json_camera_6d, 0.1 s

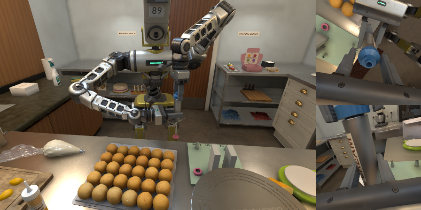R 100 37 775, 99 -7 14, 16 43 -89, 33. L 90 -43 733, 0 90 44, -21 -43 88, 48. Base. Camera 560, 0 -90 -44
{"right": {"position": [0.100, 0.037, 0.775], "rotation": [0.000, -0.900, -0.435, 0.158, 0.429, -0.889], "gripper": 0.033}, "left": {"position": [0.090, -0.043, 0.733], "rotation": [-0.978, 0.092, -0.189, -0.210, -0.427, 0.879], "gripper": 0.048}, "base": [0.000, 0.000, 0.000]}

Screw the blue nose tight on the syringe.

{"right": {"position": [0.100, 0.036, 0.775], "rotation": [0.000, -0.900, -0.435, 0.158, 0.429, -0.889], "gripper": 0.000}, "left": {"position": [0.090, -0.044, 0.734], "rotation": [-0.968, 0.109, -0.225, -0.250, -0.423, 0.871], "gripper": 0.008}, "base": [0.000, 0.000, 0.000]}
